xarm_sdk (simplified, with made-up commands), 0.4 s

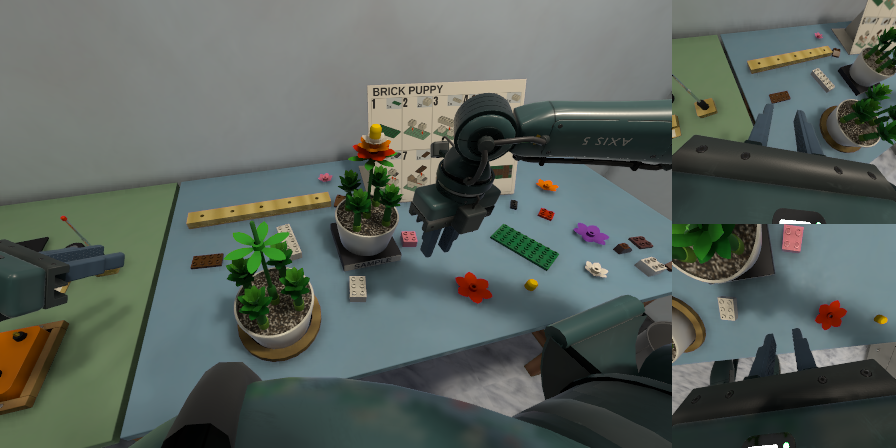R 342 -286 136, 0 1 -100, 0 -100 -1, 24. L 449 203 181, 61 -51 -61, -64 -77 1, 30. Base. Head -19 45. Camera 106 -27 497, 67 -23 -71, -33 -94 0
right.set_servo_cartesian([342.0, -285.8, 136.3, -179.6, -0.2, -0.3])
right.set_gripper_position(188)
left.set_servo_cartesian([449.3, 202.8, 180.8, 179.2, -52.4, -39.0])
left.set_gripper_position(234)
base.move(0.0, 0.0, 0.0)
head.move(-19.1, 45.1)

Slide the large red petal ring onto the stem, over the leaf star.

right.set_servo_cartesian([323.9, -359.9, 77.6, -180.2, 0.1, 3.0])
base.move(0.2, -0.1, 0.0)
